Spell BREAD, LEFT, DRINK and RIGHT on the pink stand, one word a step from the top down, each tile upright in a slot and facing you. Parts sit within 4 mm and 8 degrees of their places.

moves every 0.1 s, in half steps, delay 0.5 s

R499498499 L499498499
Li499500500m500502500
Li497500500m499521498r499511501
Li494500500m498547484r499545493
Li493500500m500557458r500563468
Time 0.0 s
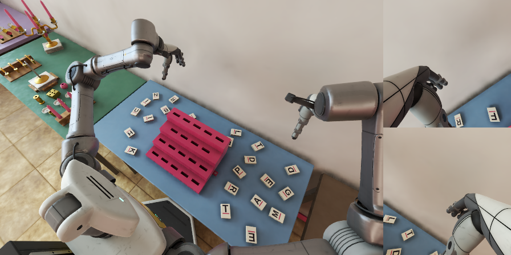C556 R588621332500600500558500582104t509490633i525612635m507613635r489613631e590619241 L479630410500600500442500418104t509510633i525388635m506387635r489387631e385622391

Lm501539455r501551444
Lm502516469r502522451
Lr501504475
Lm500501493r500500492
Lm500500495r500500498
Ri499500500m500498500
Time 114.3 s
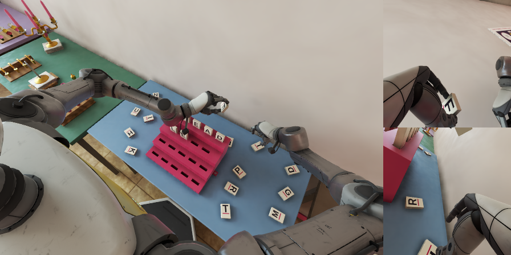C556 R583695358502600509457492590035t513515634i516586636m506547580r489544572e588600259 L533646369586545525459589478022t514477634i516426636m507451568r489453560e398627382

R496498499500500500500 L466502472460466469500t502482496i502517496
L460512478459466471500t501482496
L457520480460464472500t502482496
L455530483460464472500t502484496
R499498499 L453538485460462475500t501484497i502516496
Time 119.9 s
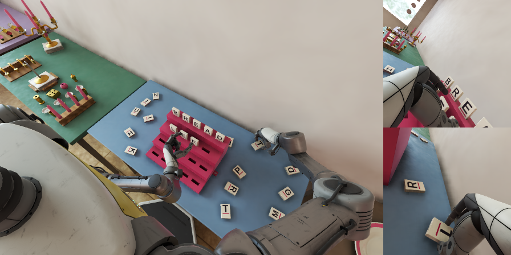C556 R587705358502600507460495592021t514523634i517574635m507547572r489545563e585607261 L490670347566514573571520432036t513485634i516413636m506453580r489457571e386676307

R452438478530488484500t501517496 L469472557540538514500e436416611
R452438472530490484500t501516496 L466476554538538518500
R452440469528490483500t501516496 L465478547535540521500
R453442468528490480500t501516496 L461482545533540524500
R452444466528492480500t501517496 L459486544531540528500
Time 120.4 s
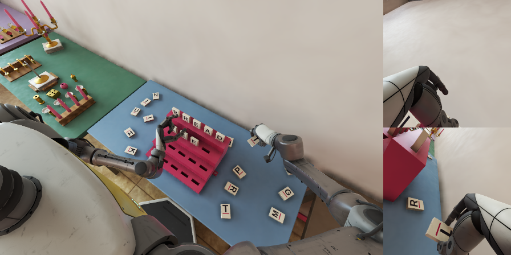C556 R576688355512595530448480583021t514524634i517574635m507548568r489546560e590605242 L484660361586490550546554430036t513485634i516413636m506453580r489457571e367662337

R452446464528494480500t502517496 L456492544527538532500
R449450461528494477500t502517496 L454494541524536538500
R446456458528494474500t502517496e481530445 L448498538520532542500e465376544
R445462456527496476500t502517496e480528452 L445500536520530545500
R442470459525498474500t502517496e479534459 L441502534517526548500
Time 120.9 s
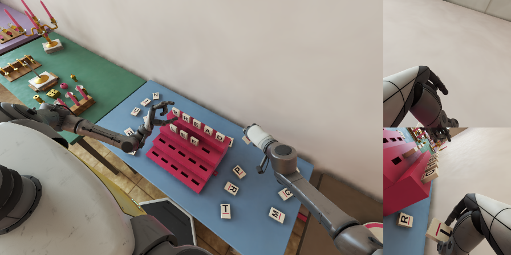C556 R565673349522582552437470572022t514523634i517574635m507548568r489546560e590608227 L477655372599496516513579440036t513485634i516413636m506453580r489457571e353641356

R438480461525498472500t502517496e476542468 L439506533516522552500
R432494466524498470500t502517496e473550479 L435506531514516554500
R429506472522500472500t502517496e469556492 L432506529513512555500
R429520481522502472500t502517496e465566504 L429506523513508555500
R428532488521502470500t502517496 L428506519513504555500
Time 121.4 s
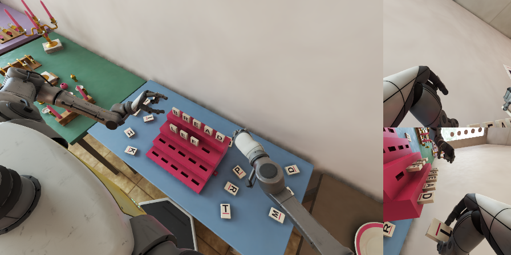C556 R551659339535559573427468561021t514524634i517574636m507548568r489546560e585616209 L462656383593535486462585464036t513485634i516413636m506453580r489457571e341603370

R428540496518502470500t502517496 L427506515512500557500
R431546502515502470500t502517496 L425504510513496558500
R434550507514504472500t502517497 L425502502514492556500
R441552512511504474500t502517497 L425504493514492554500
R455546512508504480500t502517496 L438504489510492544500
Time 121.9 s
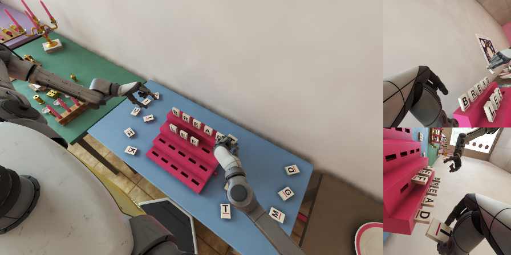C556 R535658332547533582420476555021t514524634i517574636m507548568r489546560e578628207 L445660390566573482425562478036t513485634i516413636m506453580r489457571e335581369

R470538510504502487500t502517496 L452506486509494534500
R479532510504500490500t502517496 L460508483507494527500
R487524507503500494500t502517496e490512521 L465508487503496520500
R493518504501500496500t502517496 L472508492501498513500
R499510501t502517496 L484504496
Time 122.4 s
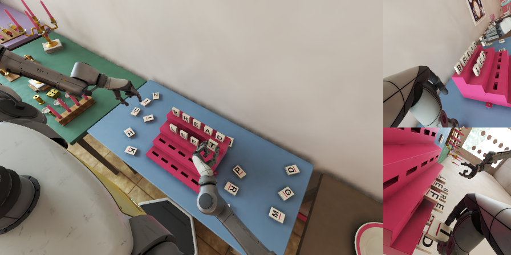C556 R517670334555506583417491555022t514524634i517574636m507548568r489546560e562651214 L421663393518598495404517478036t513485634i516413636m506453580r489457571e330560360

Rt502516496 L494502497500500503500
Rt502516496 L500498497
Rt502517496
Rt502517497
Rt502517497
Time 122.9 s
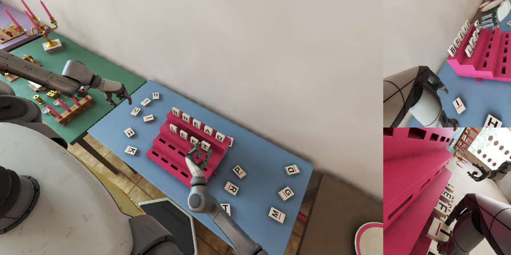C556 R513677337556500583417495556021t514524634i517574636m507548568r489546560e559654218 L412665391501600500403501475036t513485634i516413636m506453580r489457571e329556357

Rt502517496
R501500496t502517496 L503498497
R503500494 L504498496
hold
hold
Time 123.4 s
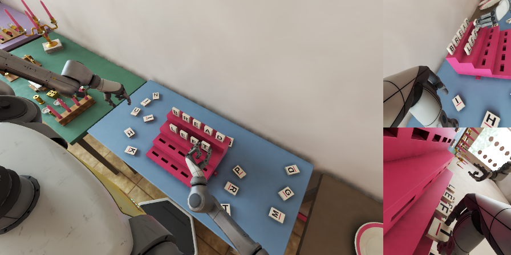C556 R513677337556500583417495556022t514524634i517574636m507548568r489546560e559654218 L411665391499600500403499475036t513485634i516413636m506453580r489457571e329556357

hold
R501502499501500501500
R503506500
R503508500
R501506499501500501500
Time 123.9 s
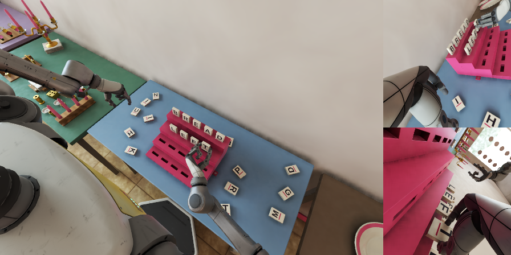C556 R513678336556500583417495556021t514524634i517574636m507548568r489546560e559654217 L411665391499600500403499475036t513485634i516413636m506453580r489457571e329556357

R500508497
R500510497
R500514497
R500516497
R500512497
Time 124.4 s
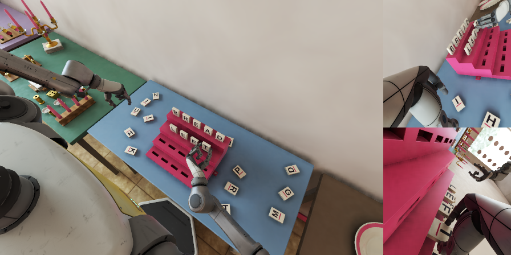C556 R513679337556499583417494556021t514524634i517574636m507548568r489546560e559654218 L411665391499600500403499475036t513485634i516413636m506453580r489457571e329556357

R501504499
hold
hold
R500500497t501513498i501487497
R500504497t500504499i500496499
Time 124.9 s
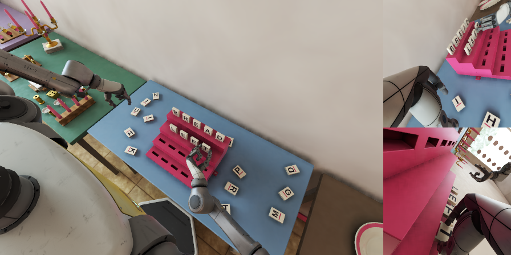C556 R513683337556499583417493556021t514524634i517574636m507548568r489546560e559654219 L411665391499600500403499475036t513485634i516413636m506453580r489457571e329556357

Rt500499500i501500500
Ri501501500
R499496496
R496496490t500499500i500501500
R490496482t500497500i500503500
R486490475500502500500t499493500i500509500m500499503r500499503
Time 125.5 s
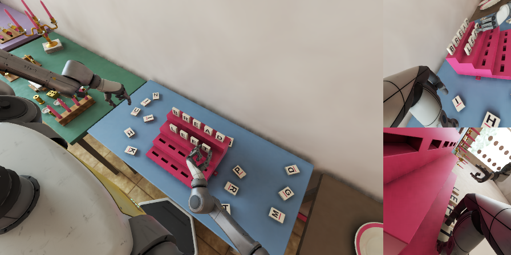C556 R513684337556500583417493556023t514523634i516575636m507548568r489546560e558655219 L411665391499600500403499475036t513485634i516413636m506453580r489457571e329556357

R493476468503510506500t499493500i500510500m500499507r500499506
R508458463507520513500t499496500i499506500m500498508r500499506
R535446462511532520500t500499500m500500507r500499506
R562436466516542527500m500500505r500499505
R582438474520548531500r500499504e469514469
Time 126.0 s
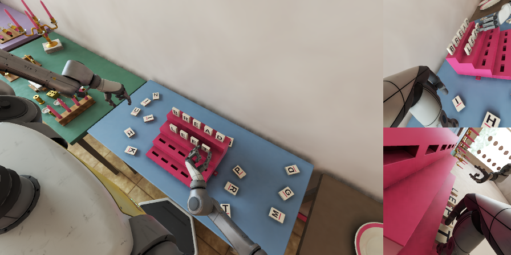C556 R511683334556500583418494556029t513519634i517580636m507548569r489546561e557655217 L411665391499600500403499475036t513485634i516413636m506453580r489457571e329556357

R595446481521548532500
R600454487523546534500
R603460487524544535500
R602466488526542537500m500500501
R602472488528540537500e480516511
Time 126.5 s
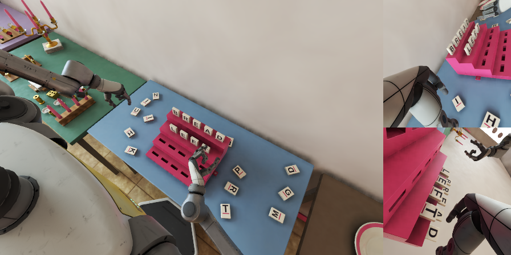C556 R523669325577506563441472576036t513515634i516586636m507547579r489544570e550658205 L411665391499600500403499475036t513485634i516413636m506453580r489457571e329556357

R599478491530540538500e482518518
R598482490530538538500e479518524
R593486491530536538500e478518526
R590490488533534538500e480518528
R589494490536534538500e483516531
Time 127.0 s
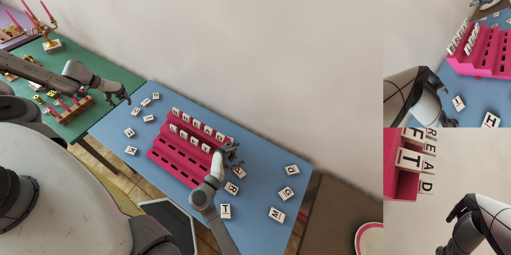C556 R551661321591525534485443581036t513515634i516586636m507547580r489544571e544661204 L411665391499600500403499475036t513485634i516413636m506453580r489457571e329556357

R588496488534532537500
R586496487531526534500
R582498485527518530500
R565498488517510520500
R542498491
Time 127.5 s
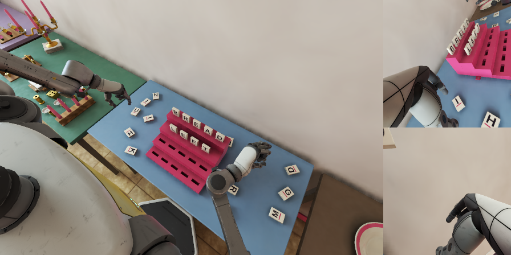C556 R575659318585550516532426560036t513515634i516586636m507547580r489544571e540666210 L411665391499600500403499475036t513485634i516413636m506453580r489457571e329556357

R521498496e517492497
Re513494499
R501498499
hold
B500501500
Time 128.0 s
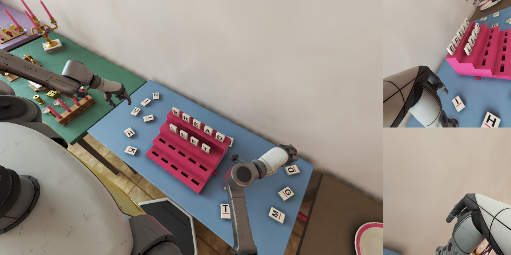C556 R592659316575565515555427540036t513515634i516586636m507547580r489544571e539666212 L411665391499600500403499475036t513485634i516413636m506453580r489457571e329556357

B502509500
B505523500
B508538499
B509547499
B509548499
B508541500
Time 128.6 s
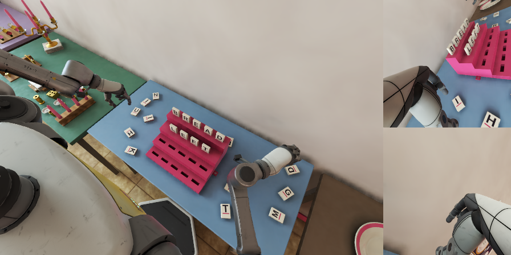C556 R593659316575565515555427540036t513515634i516586636m507547580r489544571e540665213 L411665391499600500403499475036t513485634i516413636m506453580r489457571e328556358

B506527500
hold
hold
R506502491501498501500
R499498499
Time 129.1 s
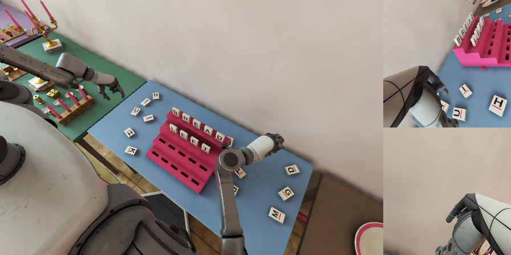C556 R578659332575564515555427540036t513515634i516586636m507547580r489544571e525665229 L396666408500600499403499475036t513485634i516413636m506453580r489457571e313556375

hold
hold
L499500499
hold
hold
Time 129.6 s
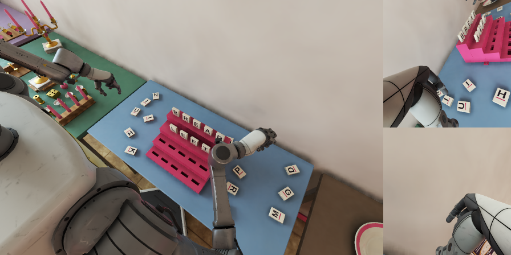C556 R577660334574565516556427540036t513515634i516586636m507547580r489544571e523665230 L395664409499600500403499475036t513485634i516413636m506453580r489457571e311556376

hold
R501488490504504504500 L509496506503500497500
R506478477510510510500 L517494520504502496500
R525480455520520520500 L529498539510506493500
R546490439527530530500 L538508552514512489500
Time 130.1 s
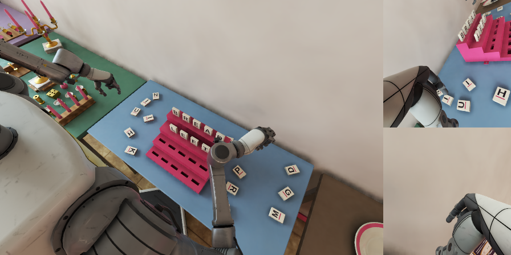C556 R576659335575565516555427540036t513515634i516586636m507547580r489544571e523665231 L394665410499600500403499475036t513485634i516413636m506453580r489457571e311556376

R563504433531536534500e483510509 L547522563514522486500
R573518437531538534500e487508518 L553528569513534482500
R583536447528542534500e492508534 L550534552504546484500e567542569
R587550460526544534500e497508554 L537546525494554492500
R586560475526546531500e503506571 L524556507486556503500
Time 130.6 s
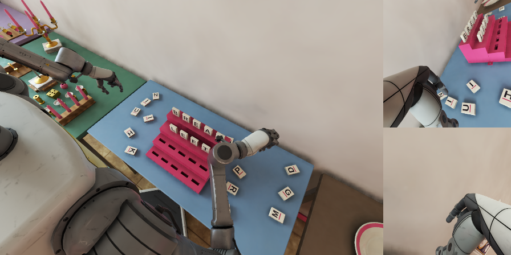C556 R578656330570569516563429530036t513515634i516586636m507547580r489544571e521666230 L397664415502600503403503477036t513485634i516413636m506453580r489457571e313558379

R581568487524548530500e508502583 L518560501480554511500
R572574498521550527500e510496595 L523564508477552520500
R562574505521552524500e513490600 L531568522479548524500
R551572511521554521500e515484602 L545570537483538526500e646584549
R541568512518554518500 L554568542489528526500e633606528
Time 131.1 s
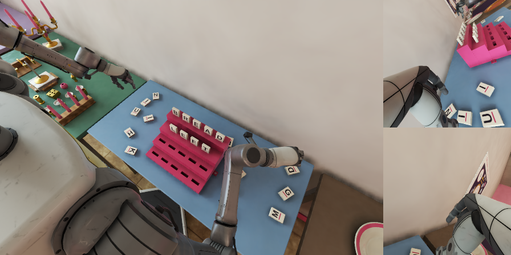C556 R596664316551585515586450487036t513515634i516586636m507547580r489544571e518668236 L409674429517599505402516511036t513485634i516413636m506453580r489457571e326569394

R533562513517556514500 L551568534494518520500
R527556513517558511500 L541564524497510511500
R521552513516558507500 L526550511500504506500
R516550513513558504500 L514534503
R511546511511554500500 L504518499501500501500
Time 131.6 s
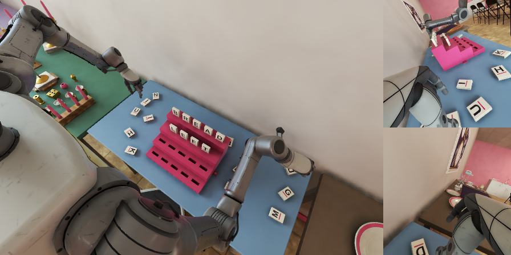C556 R614683316536592514578478442036t513515634i516586636m507547580r489544571e520667259 L416691433498598483414507550036t513485634i516413636m506453580r489457571e359583411

R509540508510544499500
R504532504506530497500
R501522499501516499500
R499510496
hold
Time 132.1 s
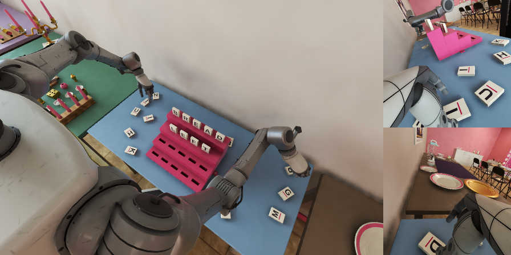C556 R621700320534594509535497406036t513515634i516586636m507547580r489544571e527655286 L425707439486597480419501558036t513485634i516413636m506453580r489457571e379604411

R499498499
hold
hold
hold
hold
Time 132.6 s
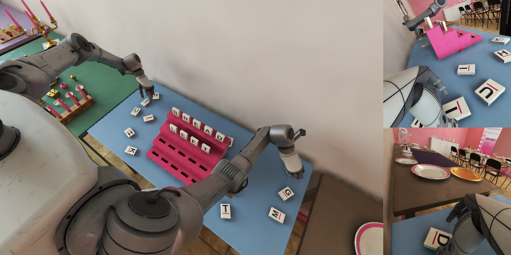C556 R622707321537593506516500401036t513515634i516586636m507547580r489544571e529650292 L425707439486597480419500558036t513485634i516413636m506453580r489457571e379604411

R499498499 L499496496
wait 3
R499504501503502500500t500502500i500496500
R496512504t501506500i500493500
R494520503t501509500i500490500
R496524499t501510500i500494499
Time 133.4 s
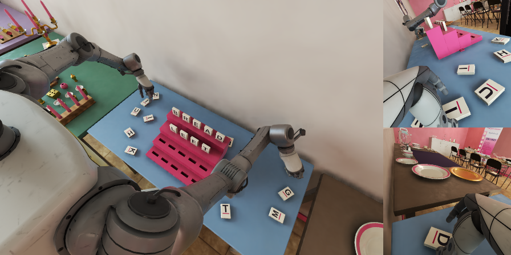C556 R622707322537593506516500401036t513515634i516586636m507547580r489544571e529650292 L425707439486597480419500558036t513485634i516413636m506453580r489457571e379604411

R500518497t501508500i500493499
R500510497t500501499i501494499m500500499
Rt500506498i501488498m500500497r500500497
Rt500513497i502483496m500500496
R499494499t501516497i502483496m500500496r500500497 L500498497
R499488499500498500500t501517497m500500497r500500497
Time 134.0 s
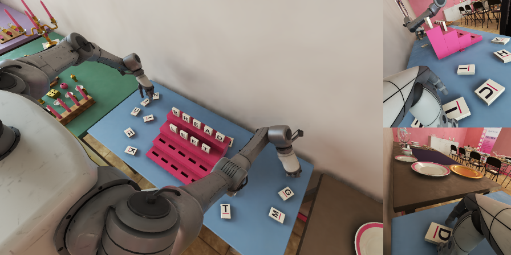C556 R621711323537593506515501401023t514523634i516577636m507547580r489544571e530649294 L425707439486597480419500558036t513485634i516413636m506453580r489457571e379604411

R499478496t501518496i502484496m500500497r500500497
R496472493500496500500t501517496m500500497r500501497
R487458482496486499500t501517496m500500497r500501497
R476444470491474497500t501517497m500500497r500501497
R464440459487462496500t501517497m500500497r500501497
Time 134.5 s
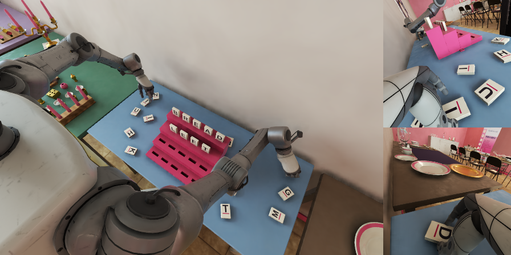C556 R622712323537593506515501401021t514523634i516574635m507547576r489544568e530648294 L425707439486597480419500558036t513485634i516413636m506453580r489457571e379604411

R454442455484452493500t501517497m500501497e453564406
R446446458482448490500t501517496r500501498e451560393
R440450464480446486500t501517496m500501498
R436452468480446483500t501517496m500501499r500501499
R433454474480446480500t501517496
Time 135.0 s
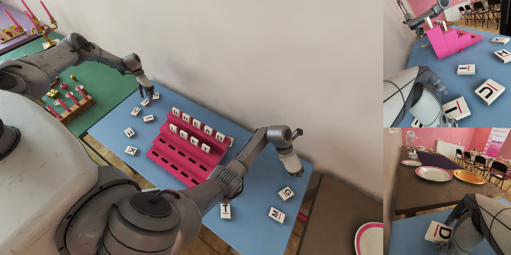C556 R618701319537593508529497404021t514523634i516574635m507547571r489545563e522660282 L425707439486597480419500558036t513485634i516413636m506453580r489457571e379604411

R432454481480448477500t501516496
R429456486480450477500t501516496e471508390
R424456492480450475500t501516497e478498391
R419458496479450473500t501517497e481492394
R415458503479452470500t501517497e487488402
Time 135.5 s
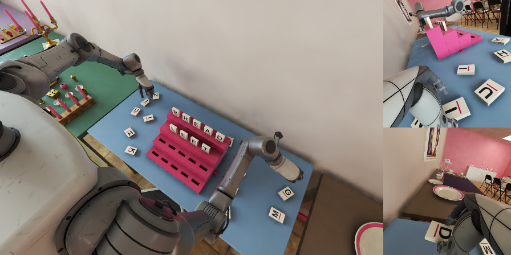C556 R605689310542590511564479426021t514524634i516574635m507548568r489546560e511671259 L424707439486597480419500558036t513485634i516413636m506453580r489457571e379605411

R412460509479452470500t501517496e492482411
R410462515480454469500t501517496e498478419
R405462519479454468500t501517496e504474428
R401464523477454466500t501517496e510474439
R400468527477456466500t501517496e515476450
